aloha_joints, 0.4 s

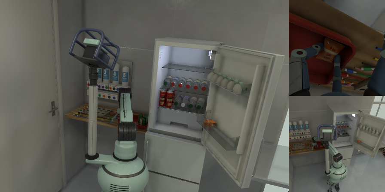R joints -13 57 59 -3 54 -55, 670 142 22, 12 -1 -99, 35 94 3, 96, tips 0 -46 147, 97 56 127, -8 6 147. Torso joints 317. Base. Camera -1249 -156 925, 95 4 -31, 7 -100 7
[-0.219, 0.996, 1.022, -0.060, 0.937, -0.963, 0.68, 0.000, -0.046, 0.147, 0.097, 0.056, 0.127, -0.008, 0.006, 0.147, 0.317, 0.000, 0.000, 0.000]

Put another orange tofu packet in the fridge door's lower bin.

[-0.219, 0.971, 1.021, -0.059, 0.963, -0.965, 0.66, 0.000, -0.045, 0.147, 0.098, 0.056, 0.126, -0.007, 0.003, 0.146, 0.317, 0.000, 0.000, 0.000]
